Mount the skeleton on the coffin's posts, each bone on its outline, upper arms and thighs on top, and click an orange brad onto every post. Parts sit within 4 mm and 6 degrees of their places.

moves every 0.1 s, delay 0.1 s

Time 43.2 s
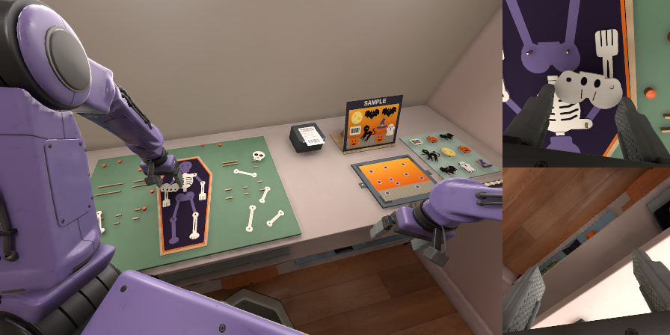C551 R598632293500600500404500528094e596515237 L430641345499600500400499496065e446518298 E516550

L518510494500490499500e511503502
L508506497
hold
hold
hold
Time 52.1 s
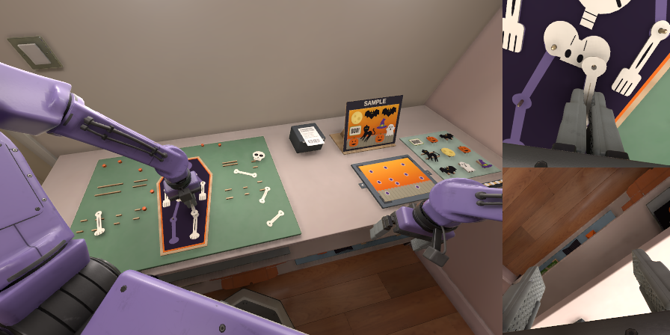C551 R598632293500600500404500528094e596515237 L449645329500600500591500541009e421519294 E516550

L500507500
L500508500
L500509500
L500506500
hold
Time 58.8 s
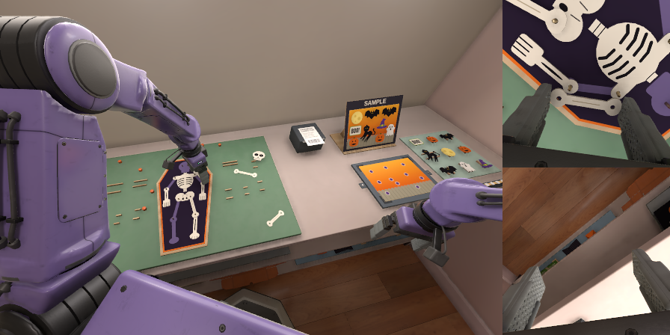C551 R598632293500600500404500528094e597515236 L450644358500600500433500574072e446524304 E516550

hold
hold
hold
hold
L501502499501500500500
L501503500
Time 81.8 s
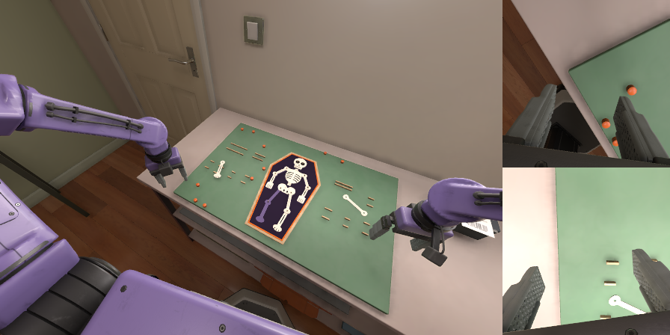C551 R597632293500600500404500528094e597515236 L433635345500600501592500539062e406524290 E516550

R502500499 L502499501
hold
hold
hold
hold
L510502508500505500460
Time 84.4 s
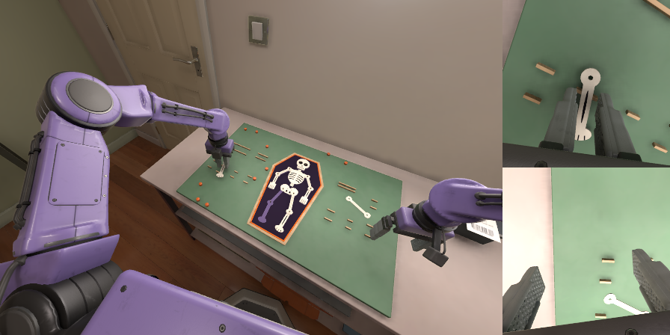C551 R598632293500600500404500528094e596515237 L471648374500600501597500478022e430546318 E516550

hold
hold
hold
L500500500500500500478
hold
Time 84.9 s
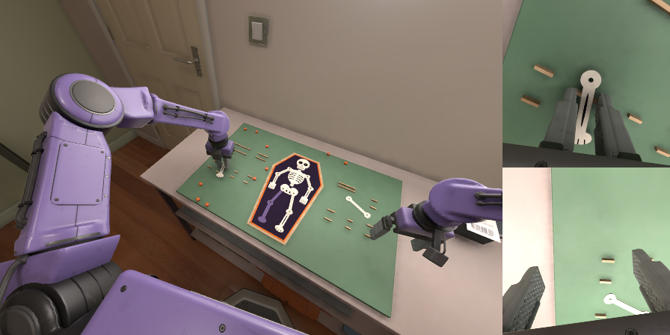C551 R598632293500600500404500528094e596515237 L471649374500600501597500478022e430546319 E516550

hold
hold
L500498500
L500490500
L501481498
L510476487500502500500
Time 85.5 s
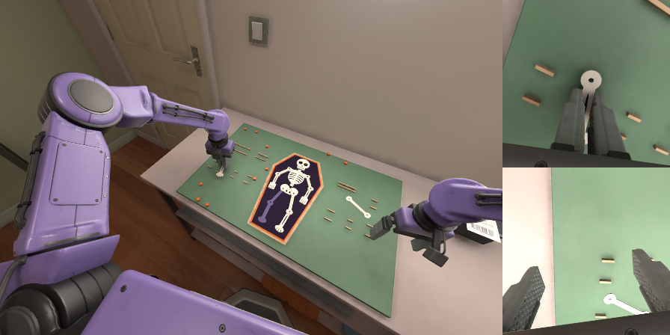C551 R598632293500600500404500528094e596515237 L471647374500600501597500478011e430546318 E516550

L523478474500504500500
L538485458500506500500
L549493447500508500500
L554498440499509500500
L556500438499509500500
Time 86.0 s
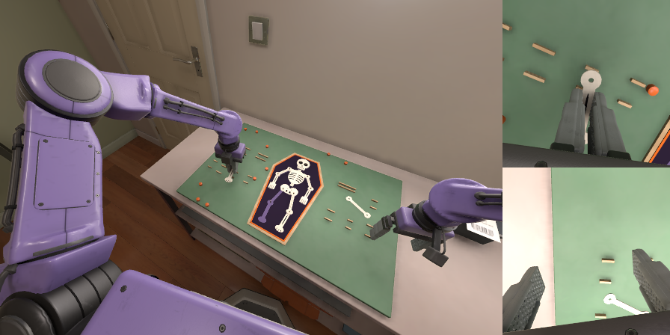C551 R598632293500600500404500528094e596515237 L485640359500600501595500470011e433537314 E516550

L557500438499509500500
L556501439500509500500
L550505445500508500500
L541510454500506499500
L528512468499504499500
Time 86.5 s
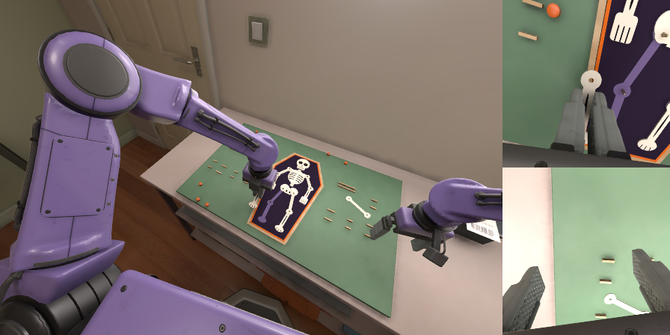C551 R598632293500600500404500528094e596515237 L508641334500600501591501458011e449530310 E516550

L517512481499503499500
L508508491
hold
hold
hold
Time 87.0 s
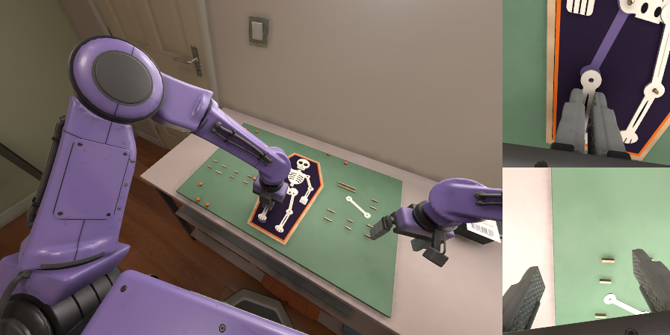C551 R598632293500600500404500528094e596515237 L514645327501600501589500455011e457531309 E516550

hold
L500502500
L500504500500500501500
L500506500
L500507500
L500509500
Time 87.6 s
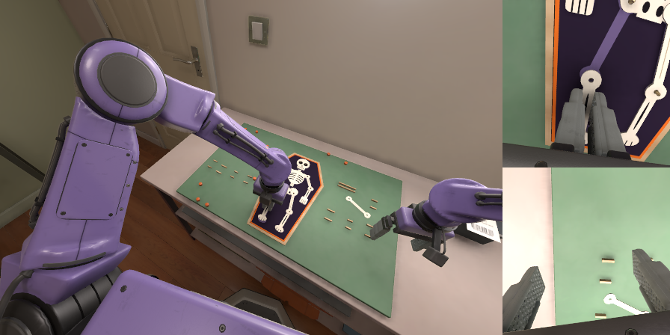C551 R598632293500600500404500528094e596515237 L514646327500600500589500455011e458531309 E516550

L500510500
L500508500
hold
hold
hold
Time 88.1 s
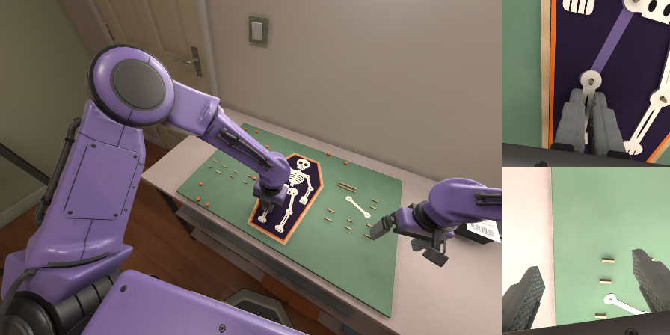C551 R598632293500600500404500528094e596515237 L514650327500600501589500455011e460533310 E516550

R499503513500491500460 L499500500500500500511
R498507528500482500460
R496513545500471500460
R495516556500464500468
R495518562500459500500
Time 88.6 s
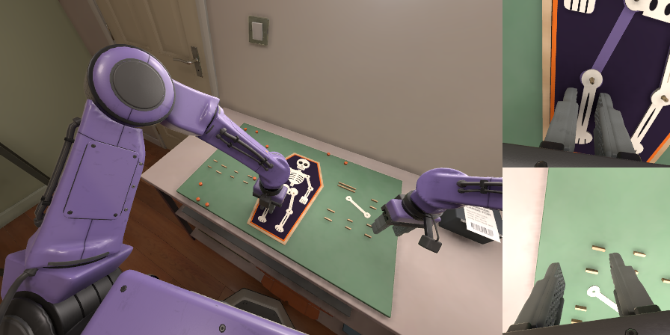C551 R597635303500600500400500505033e599519243 L514649327500600501589501455022e460533310 E516550

R495519563501458500500 L500498500
R495521555501462500500 L500489500
R496522544501468500500 L498479500
R497516527501479500500 L486478502
L469483504
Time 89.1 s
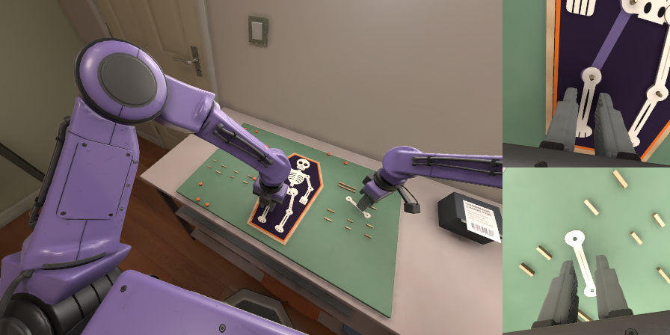C551 R595644326500600499412500452022e603535261 L514645327500600501589500455022e458531309 E516550

L451488507
L440488509
L433488510
L432487510
L432488510
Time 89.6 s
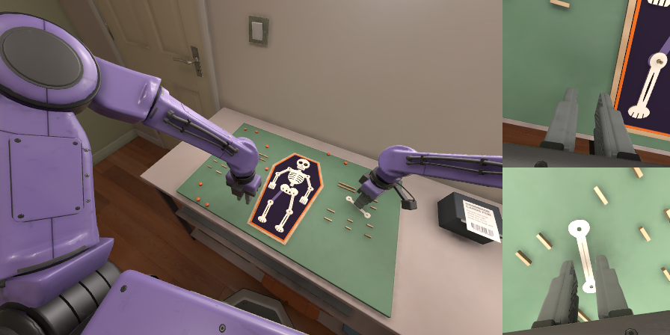C551 R595645328500600500415500447022e604538263 L492639331500600501589500455022e440526306 E516550

L432487510
L431487510
L432488510
L439490509
L450492507
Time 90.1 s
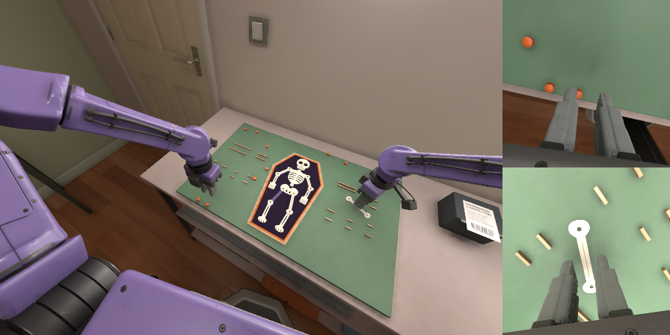C551 R595645328500600500415500447022e604538263 L462634335501600501589500455022e413525297 E516550

L468494504
L484497502
hold
hold
hold
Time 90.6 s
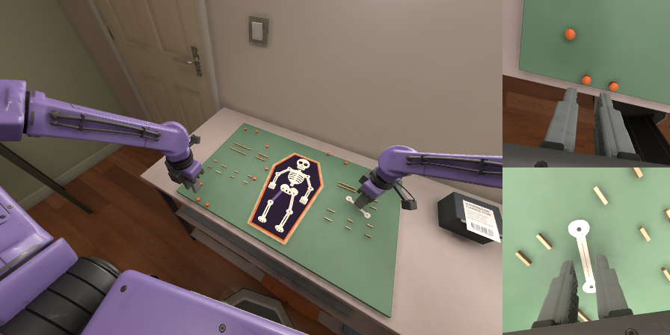C551 R595645328500600500415500447022e604538263 L452632336500600500589500455022e403527290 E516550

hold
hold
L500499501
L499499501
hold
hold
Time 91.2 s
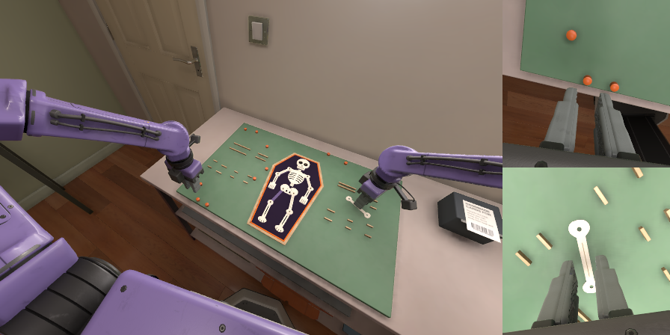C551 R595645328500600500415500447022e604538263 L451632337500600501589500455022e403526290 E516550

hold
hold
R501508500e504507502
R501515500
R501518500
R500515501
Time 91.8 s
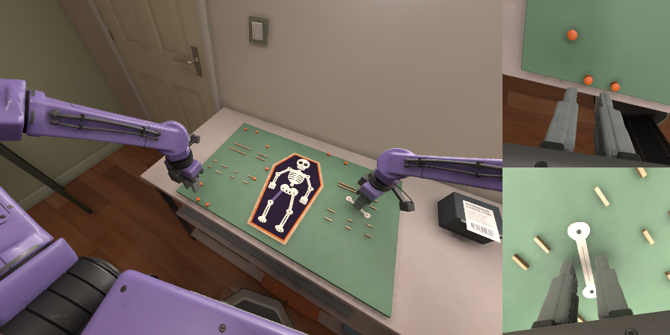C551 R595648329500600500415500447022e604540264 L451632337500600501589500455022e403526290 E516550

R500509500
hold
hold
hold
R500501500500499501478
